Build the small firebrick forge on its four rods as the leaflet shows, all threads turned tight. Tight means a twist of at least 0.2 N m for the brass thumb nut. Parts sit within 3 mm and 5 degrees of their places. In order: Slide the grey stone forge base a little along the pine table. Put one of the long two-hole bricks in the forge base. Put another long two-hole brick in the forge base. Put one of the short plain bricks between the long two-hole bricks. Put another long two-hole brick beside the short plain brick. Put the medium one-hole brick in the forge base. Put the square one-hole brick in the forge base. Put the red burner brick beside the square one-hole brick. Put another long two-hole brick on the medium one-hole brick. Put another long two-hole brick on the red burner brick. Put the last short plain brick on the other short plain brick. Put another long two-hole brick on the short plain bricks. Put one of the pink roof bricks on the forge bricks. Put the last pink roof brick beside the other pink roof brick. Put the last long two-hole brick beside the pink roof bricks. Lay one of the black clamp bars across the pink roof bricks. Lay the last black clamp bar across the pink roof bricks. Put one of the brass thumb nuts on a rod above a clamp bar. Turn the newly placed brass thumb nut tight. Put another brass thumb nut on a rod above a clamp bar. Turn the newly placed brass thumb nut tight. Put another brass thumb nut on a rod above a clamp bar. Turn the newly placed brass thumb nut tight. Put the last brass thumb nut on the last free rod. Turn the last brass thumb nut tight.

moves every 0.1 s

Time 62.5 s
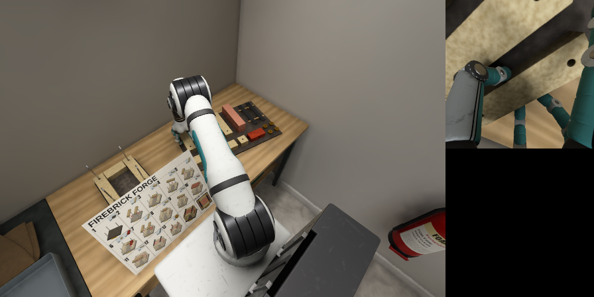C552 R445713435500600500413500451051t500467647i612464629m520528646r480528647l388464629e477586363

Rt500532481i494502505m483476485r518474484l506502505
Ri494502505r516475485l506502505
Ri494502505m484476486l506502505
Ri494502505m485476486l506502505
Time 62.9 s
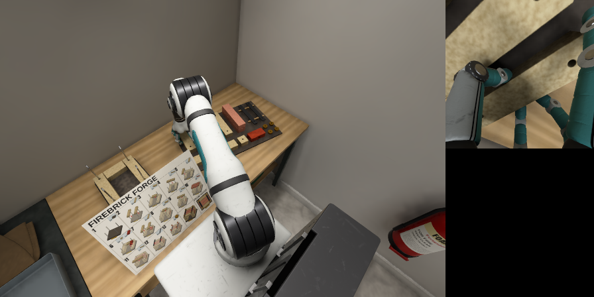C552 R445713435500600500413500451047t500469645i605466635m518527645r483527646l394466635e477586363

Ri494502504l506502504
Ri494502504l506502504
Ri494502504l506502504
Ri494503504m486476486r514475485l506502504
R500498499i494503504l506503504
Ri494503504r514474485l506503504
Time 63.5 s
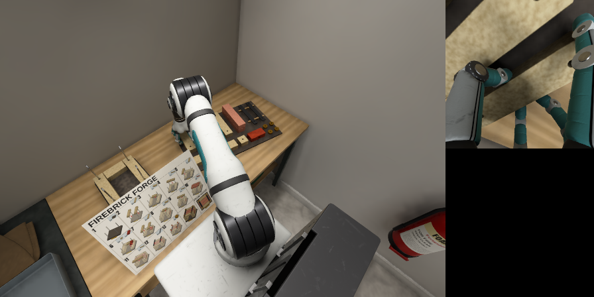C552 R445713435500600500413500451047t500469645i599467640m518527645r482527646l400466639e477586363

hold
R500498499i494503504l506503504
hold
Ri507498495m487475486l493498495
Ri514496490l487496490
Ri515496488l485496488
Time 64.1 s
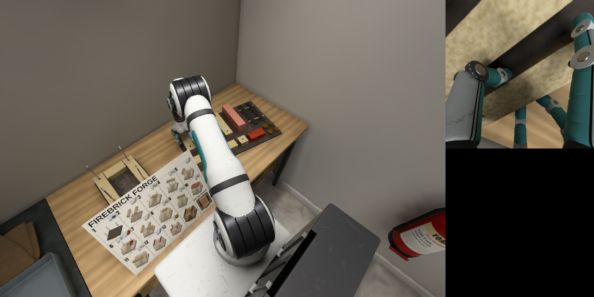C552 R445713435500600500413500451047t500469645i602465638m518527645r482526646l398465637e477586363

Ri513497489l486496487
Ri505499495l495499495
Ri504499496m486476486l500500501
Rl502501503
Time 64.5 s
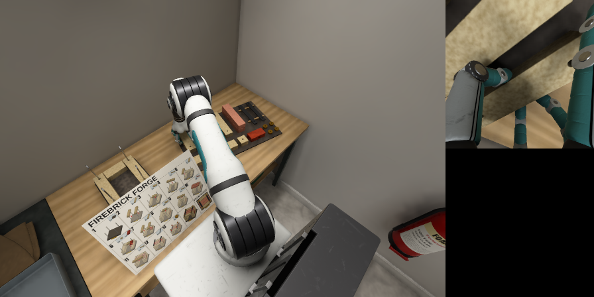C552 R445713435500600500413500451047t500469645i610463631m518526645r483526646l387462628e477586363

hold
hold
hold
R500484498500499500500
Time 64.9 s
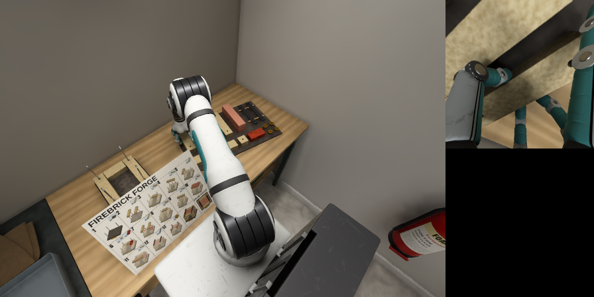C552 R445713435500600500413500451047t500469645i611463631m518527645r482526646l389463631e477586363

R497469496500498500500
R490457493500494500500
R484454487500489500500
R475456482500483500500
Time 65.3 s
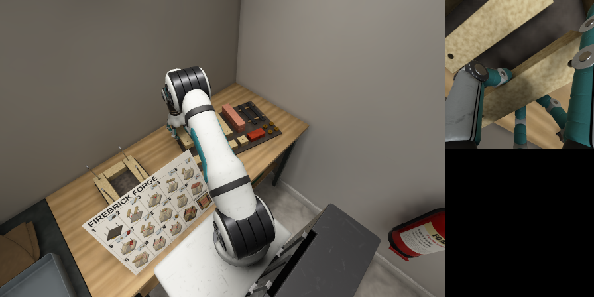C552 R441698432500600500417500444047t500469645i611463631m518527645r482526646l389463631e476575357

R469463476500478500500
R465470474500476500500
R464473474500476500500
R464475473499475500500
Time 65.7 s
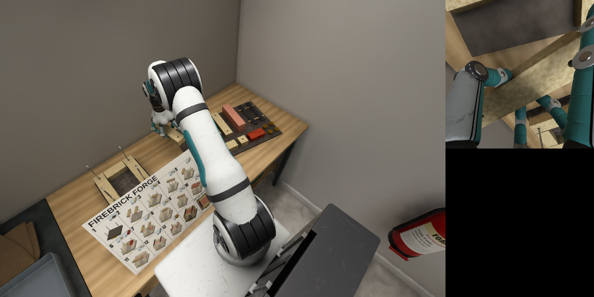C552 R426685422500600500441501420047t500469645i611463631m518527645r482526646l389463631e471566349

R464475474499475500500
R464475474500475500500
R464475474500476501500
R464475473500476501500
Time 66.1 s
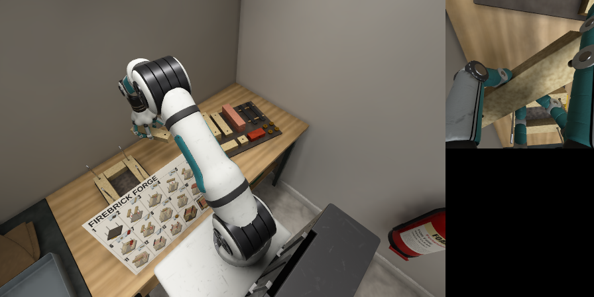C552 R411675411500600500474500403047t500469645i611463631m518527645r482526646l389463631e466562342

R464475474500475500500
R465475474500475500500
R465475474499476500500
R465474474499476500500
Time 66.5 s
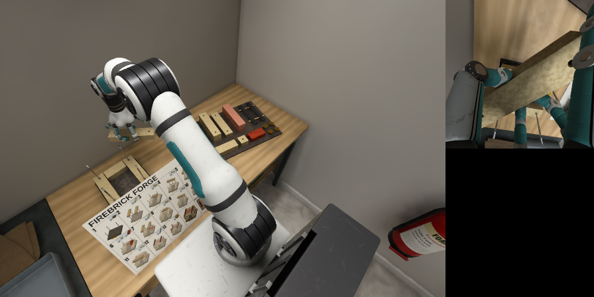C552 R395664400500600500511500401047t500469645i611463631m518527645r482526646l389463631e461560335

R465475474500475500500
R465475474500475501500
R465476474500476501500
R465484475499476500500
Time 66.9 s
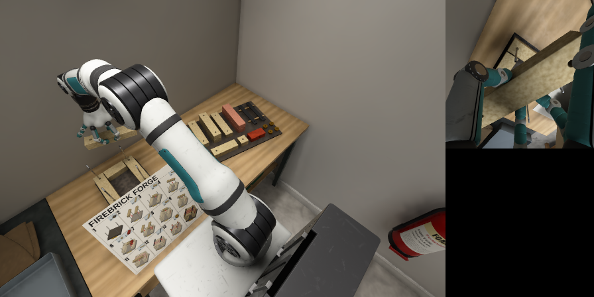C552 R379654389500600501546500411047t500469645i611463631m518527645r482526646l389463631e456560329

R466495476499476500500
R473517480500481500500
R483534487500488501500
R493538494500494501500
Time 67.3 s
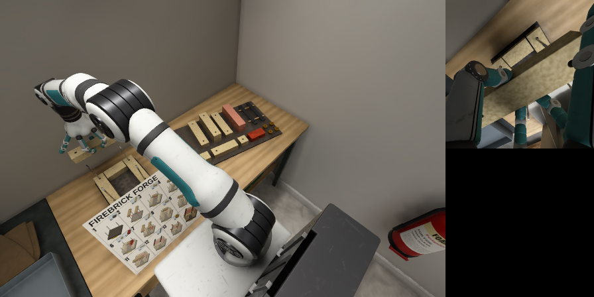C552 R367661381501600500569500427047t500469645i611463631m518526645r482526646l389463631e449567328

R499529498
R502515499
hold
hold
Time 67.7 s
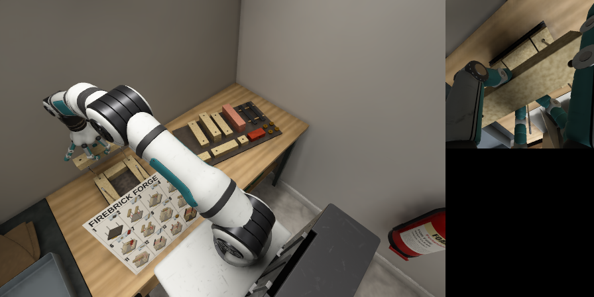C552 R366669380500600500570500429047t500469645i611463631m518527645r482526646l389463631e447570328

R502498500
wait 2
R502499501
R503499501
hold
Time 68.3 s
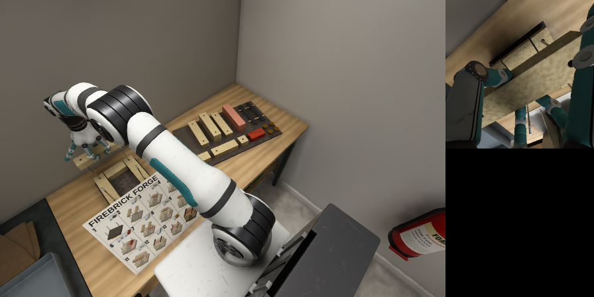C552 R366669381500600500570500429047t500469645i611463631m518527645r482526646l389463631e447570328

hold
hold
R501501500
R501504500
R501507499
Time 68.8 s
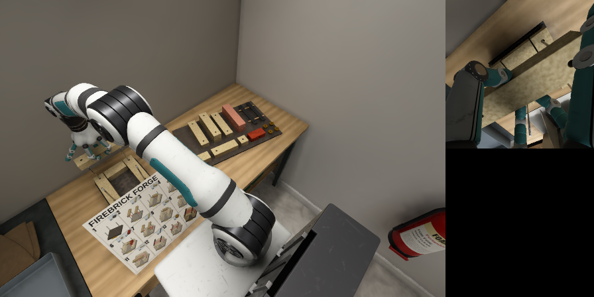C552 R366670381500600500570500429047t500469645i611463631m518527645r482526646l389463631e446571329

R502507499
hold
R502499500
hold
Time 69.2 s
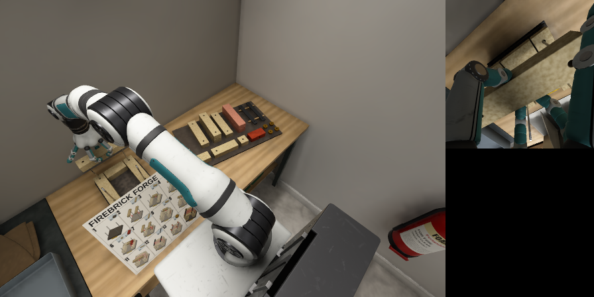C552 R367673380500600500570500429047t500469645i611463631m518527645r482526646l389463631e446572329

hold
R501510500
R501523500
R502533500
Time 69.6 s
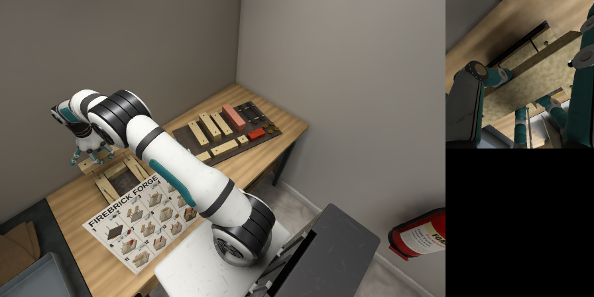C552 R366678381500600500570500429047t500469645i611463631m518527645r482526646l389463631e445574330

R502536500
R502538500
R501536500
R502531500
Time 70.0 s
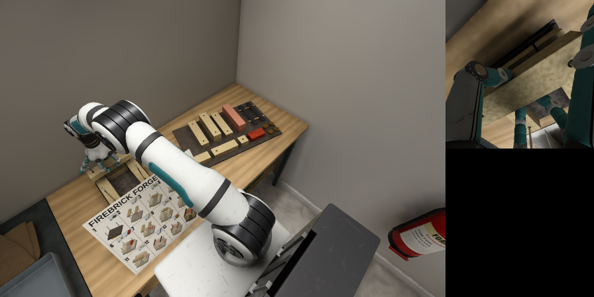C552 R367696380500600500570500429047t500469645i611463631m518526645r482526646l389463631e442583332

R502523500
R502512500
hold
hold
hold
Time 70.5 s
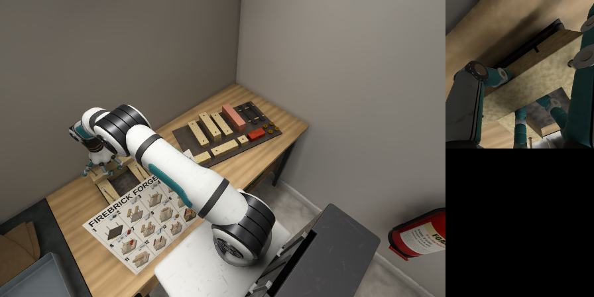C552 R367701381500600500570500429047t500469645i611463630m518527645r482526646l389463631e440586332

R499498502
R496498504
R495498506
R493498508
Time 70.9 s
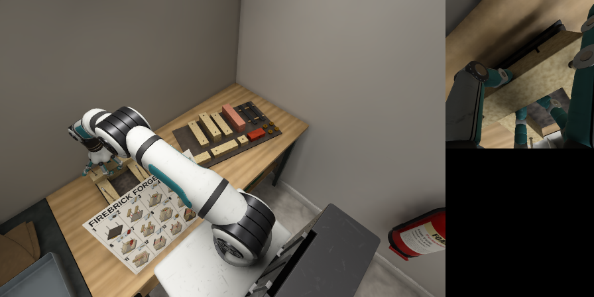C552 R365701382501600500570499429048t500471645i611463630m518528646r483528646l389463631e439589333

R492498510
R491498510
R492498510i502499498l499499499
R492497509
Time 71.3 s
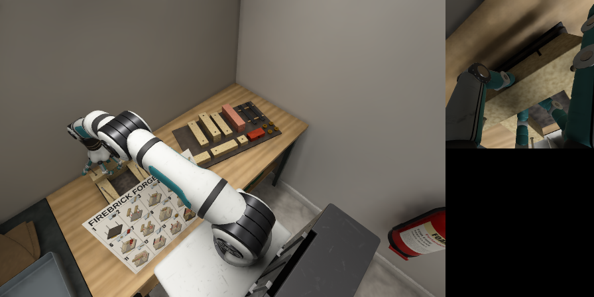C552 R364702383502600498570497429050t500475643i611463630m518533646r483533646l389463631e438593335

R495497507
R497497504i500500499
R500497501
R502497499
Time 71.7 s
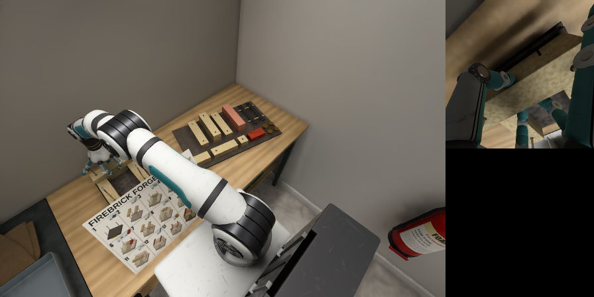C552 R365702383502600498570498429050t500475643i612463630m518533646r483533646l389462630e439591334

R502498499
hold
hold
hold
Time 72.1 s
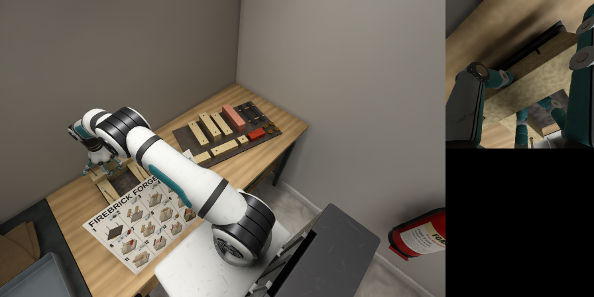C552 R365701381501600499570499429048t500473644i608464633m518530646r483530646l388462630e440589333

R497497505
R494497508
R492496510
R490495512
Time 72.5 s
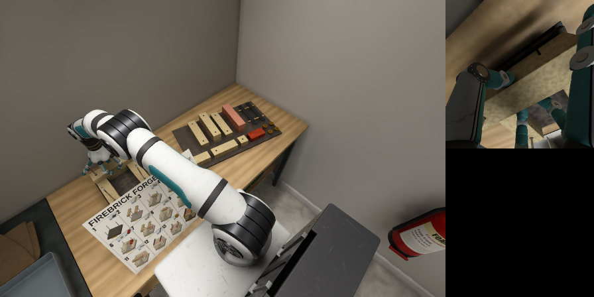C552 R364701383502600498570497429049t500474644i608464633m517532646r483532646l388462630e439592334

R489495513
R488494513
R489494512
R492495509
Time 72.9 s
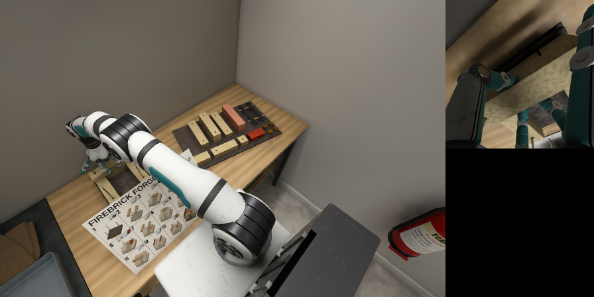C552 R362701385502600498570497429050t500476643i608464633m518533646r483533647l388462630e438596335

R495494507
hold
hold
R497495505
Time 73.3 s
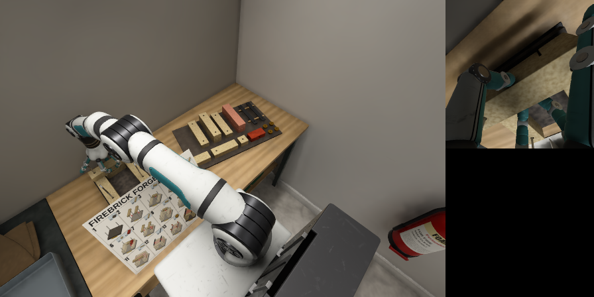C552 R362701385502600499570498429050t500476643i608464633m518533646r483533647l388462630e438596335

hold
hold
hold
hold
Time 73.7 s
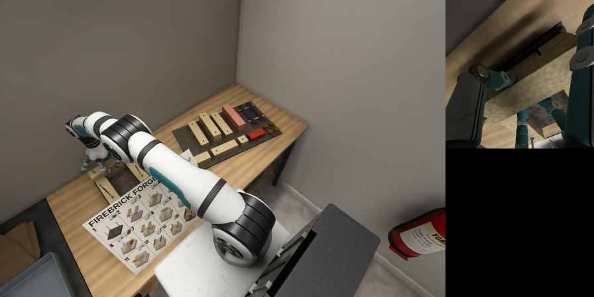C552 R362701386502600499570498429050t500475643i608464633m518532646r483532647l388462630e438596335

hold
hold
hold
hold
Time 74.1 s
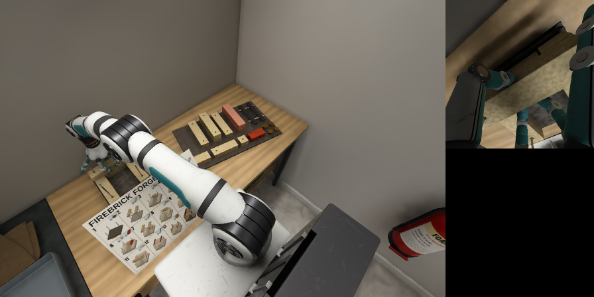C552 R361701386501600499570499429049t500474644i608464633m517532646r483532647l388462630e438596335

hold
hold
hold
R502496499
R506497496
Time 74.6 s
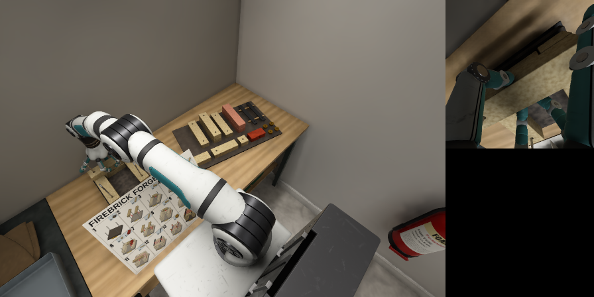C552 R362701385501600500570499429048t500473644i608464633m517530646r483530646l388462630e439595335

R508498493
R509498492
R509497492i506498495m487476487r513475486
R510496492m487480488r513478487
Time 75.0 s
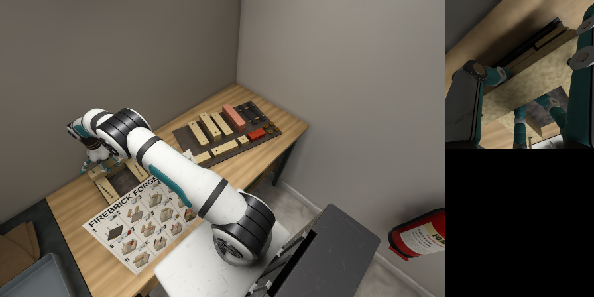C552 R364701383499600501570501429045t500466646i609463632m517524645r483524645l388462630e440589333

R510496491i504499496m488482489r513480488
R511496490i499500501m489480487r512478486
R511496490
R511497490i497501502l499500499
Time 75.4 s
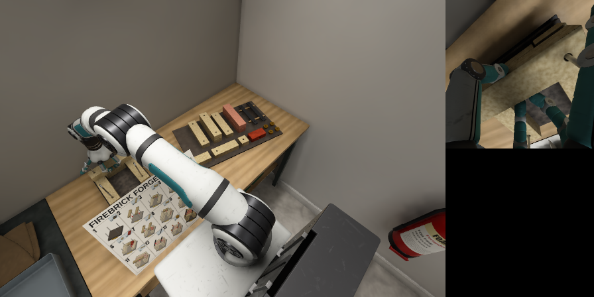C552 R366700381499600501570502429040t500461647i612462630m512519642r488519643l389462630e442586331

hold
Ri500500499l498500498
R503499499i501500499l494499494
R500500501i502500498
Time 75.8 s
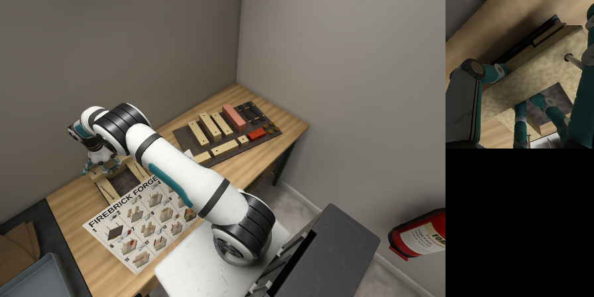C552 R366700381499600501570501429040t500462647i610463631m512520642r488519643l388462630e441585332

R499501502i501500499
R498502503t500536481m492481488r509479487l500500499
R499501502i500500501l502500502
hold
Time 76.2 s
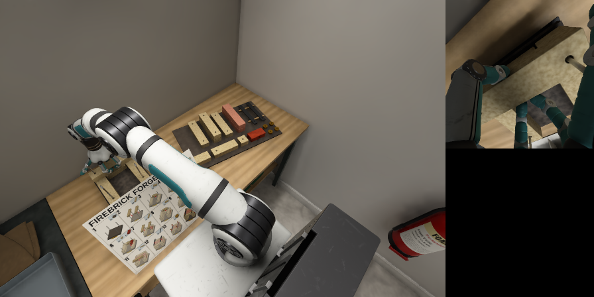C552 R365701382500600500570500429041t500464647i611463630m512522643r488521644l386462628e440589333

hold
R501501500t500519493i499500500m496489495r505488495
Rt500499500i501500498m500499500r500499500
Ri501500499m501500500r499500500
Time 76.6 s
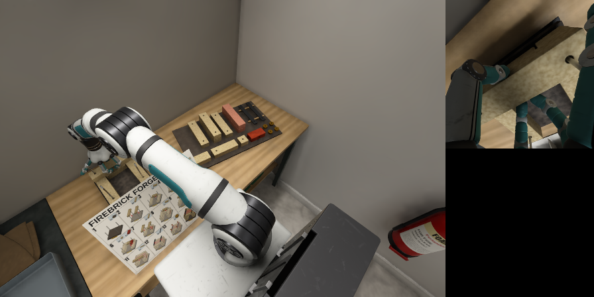C552 R365701382500600500570500429042t500464647i610463631m512522643r488522644l387462629e440589333

Rt500499500
Rm501500500r499500500
Rt500499500m501500500
Rt500498500m501501500r498501500
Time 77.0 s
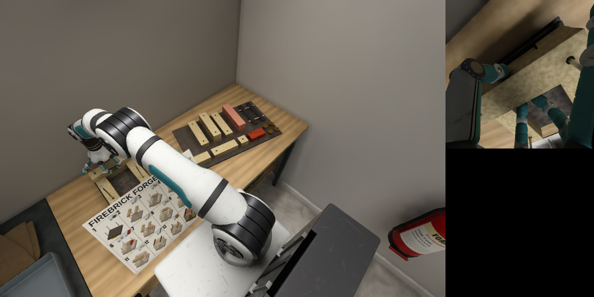C552 R365701382500600500570500429046t500462647i612463630m513524643r487524644l387462629e440589333

Rm501501500
hold
Rt500501500m501500500
Rt500502500
hold
Rt500502500r500499500
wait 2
R500485501
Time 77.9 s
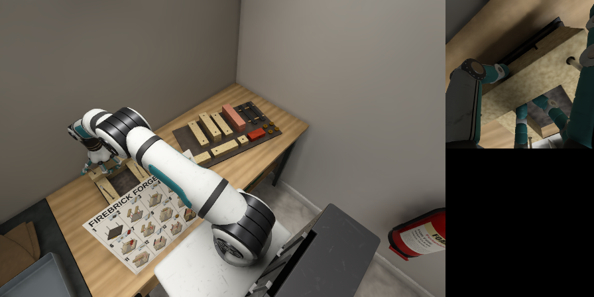C552 R365701382500600500570500429047t500462647i612463630m514525643r486525644l387462629e440589333

R499469502
R500455502
R502448501m503502501r498502501l500501500
R505444502500502500500i501500499m505503502r495504501
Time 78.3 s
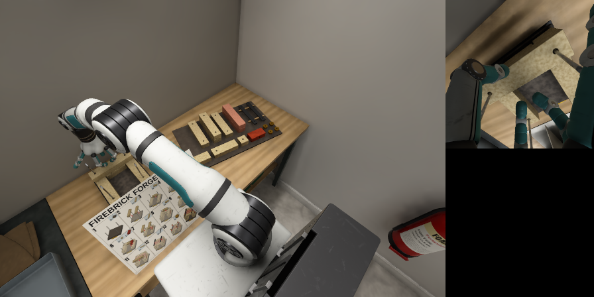C552 R364685383500600500570500429047t500463647i612463630m515525644r485525645l387462629e443580331

R511447503500506500500m506504502r494505501
R525458506499516500500m505503502r495504501
R538471510499525500500
R547489513500531500500r498501501
